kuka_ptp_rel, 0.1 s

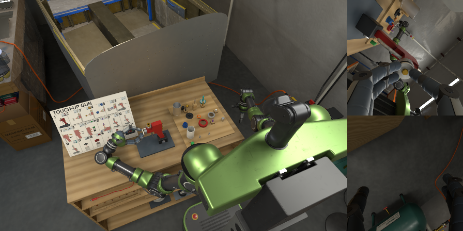R joints 22 38 44 -1 -103 2, 634 -446 704, 28 -15 -95, 88 -37 31, 126, tips 0 -75 146, 12 74 147, -12 74 147. L joints 43 24 75 125 -100 150, 514 358 1048, -1 -100 0, 57 0 82, 15, tips 0 16 144, 12 -15 145, -12 -17 146. Torso joints 557. Base. Camera -181 422 2066, 57 -22 -79, -37 -93 -1

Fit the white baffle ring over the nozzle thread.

L: PTP_REL {A1 -0.08, A2 -0.12, A3 0.17, A4 -0.01, A5 0.09, A6 0.00}
L: GRIP(0.3)
